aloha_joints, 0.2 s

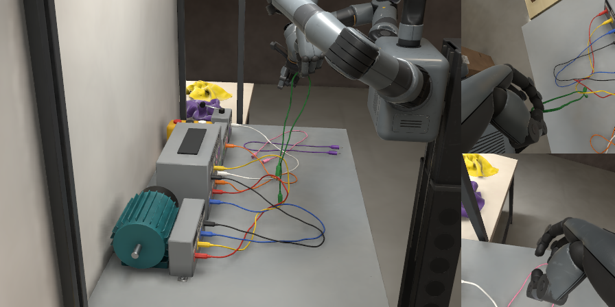R joints 95 121 -106 123 -114 80 -41, 409 -472 201, 36 5 -93, -29 -94 -17, 10, tips 17 28 108, 26 64 109, 6 44 75, -13 40 67. L joints 106 76 -69 114 -52 114 -4, 346 116 428, 4 -43 -90, 35 -84 42, 0, tips 18 -38 107, 24 -49 109, 6 -45 63, -14 -43 56. Torso joints 728. Base. Camera 388 1640 847, 9 -91 -40, -99 -11 1
[1.849, 1.328, -1.210, 1.997, -0.915, 1.987, -0.066, 0.00, 0.018, -0.038, 0.107, 0.024, -0.049, 0.109, 0.006, -0.045, 0.063, -0.014, -0.043, 0.056, 1.659, 2.107, -1.858, 2.150, -1.981, 1.399, -0.709, 0.10, 0.017, 0.028, 0.108, 0.026, 0.064, 0.109, 0.006, 0.044, 0.075, -0.013, 0.040, 0.067, 0.728, 0.000, 0.000, 0.000]

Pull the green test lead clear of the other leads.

[1.860, 1.326, -1.199, 1.971, -0.900, 2.008, -0.070, 0.00, 0.021, -0.060, 0.093, 0.022, -0.028, 0.090, 0.006, -0.045, 0.063, -0.013, -0.042, 0.056, 1.659, 2.107, -1.858, 2.151, -1.981, 1.399, -0.709, 0.10, 0.017, 0.028, 0.108, 0.026, 0.064, 0.109, 0.006, 0.043, 0.075, -0.013, 0.041, 0.066, 0.728, 0.000, 0.000, 0.000]
